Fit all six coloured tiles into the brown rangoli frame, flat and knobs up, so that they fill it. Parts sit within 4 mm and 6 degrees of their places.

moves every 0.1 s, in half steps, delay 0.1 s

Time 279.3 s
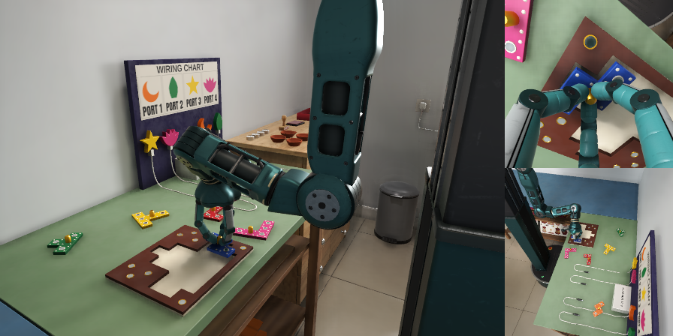C520 R481602418501600500456500410006t500491651i511506651m489506651e531556373

R500500500500498500500
R502502499499494503500t500524484i467482471m533482471
R504504501497492503500i467482471m534482471
R503506501i467482471m534482471
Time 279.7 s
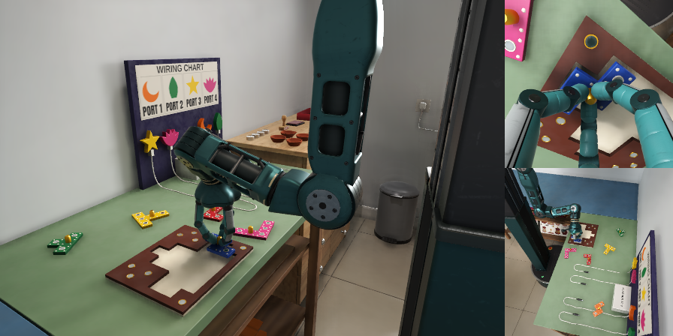C520 R481603418500600499458499409006t500491651i511506651m489506651e532556373

R501508502i467482471m534482471
R500510500i467482471m534482471
R500510500i467482471m534482471
R500510500i466482471m534482471
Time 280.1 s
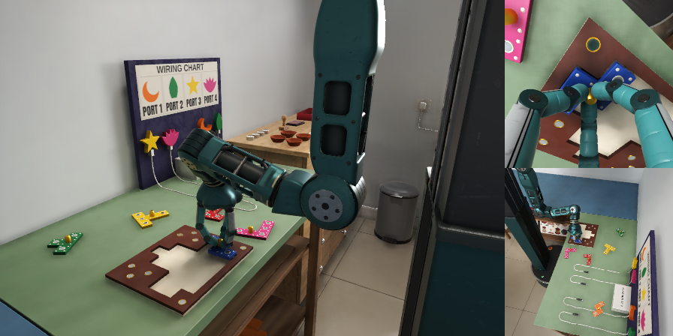C520 R481605418499600498460498409006t500491651i511506651m489506651e532556373

R500510500i466482471m534482471
Ri466482471m534482471
R500502500i467483471m534482471
Ri466482471m534482471
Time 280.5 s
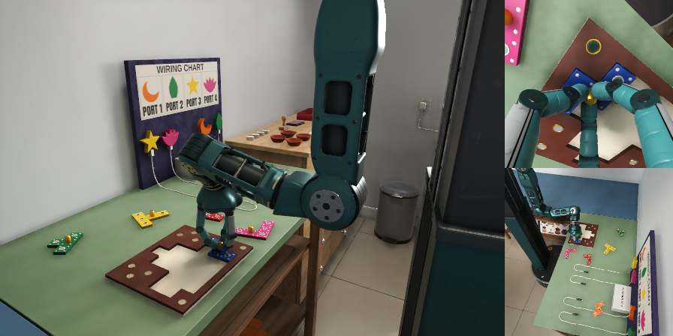C520 R481606418499600498459498409006t500491651i511506651m489506651e533556372

Ri466482471m534482471
Rt500521487i470485476m530484476
Rt500509495i486493492m514493492
Rt500499500i500500501m500500501
R500500500t500499500i501500500m499500500
Rt500499500i501501500m499501500
R500500500t500499499i501501499m499501499
R500498500t500495500i503502500m497502500
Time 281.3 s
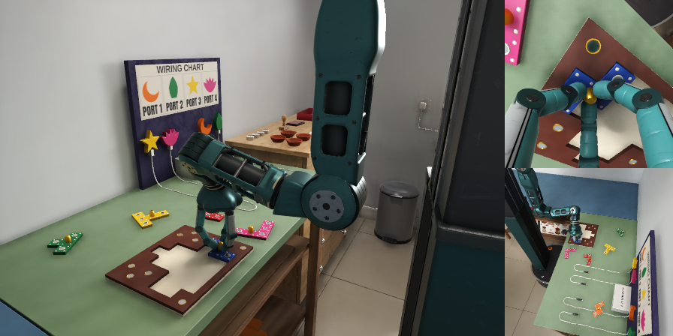C520 R481606418499600498459498409011t500488651i513507652m487508652e533556372

R498486501500498500500t500489500i508505500m492505500
R494470500501496502500t500490501
R481456500507492508500t500494501i505503501m495503501
R466448501514486516500i501501501m499501501
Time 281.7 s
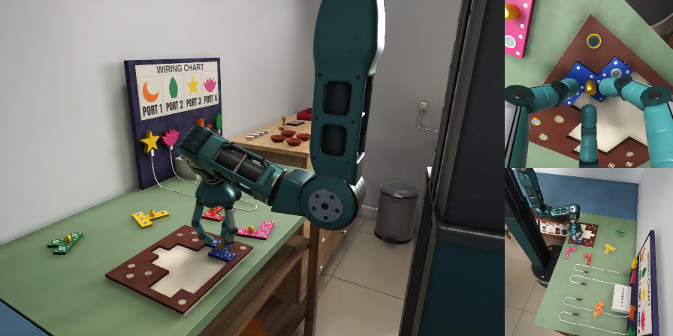C520 R479600418497600500462499407029t500478652i520512652m480512652e532556373

R448452503520480527500
R434462505527472535500
R425474504530468539500
R422484505530468539500
